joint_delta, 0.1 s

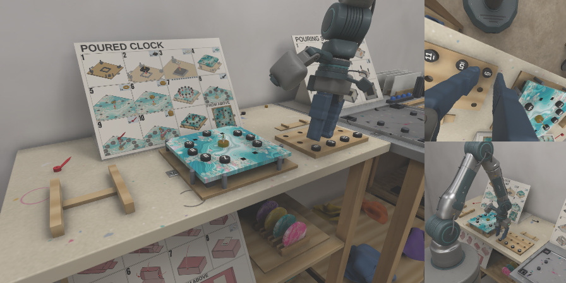R joints 23 32 128 30 24 -35, 424 -115 43, 5 20 -98, 28 94 20, 31. Torso joints 212. Base. Camera 253 497 280, 57 -72 -39, -79 -62 -2

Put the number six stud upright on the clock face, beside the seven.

R500506498505497494496 B500500500
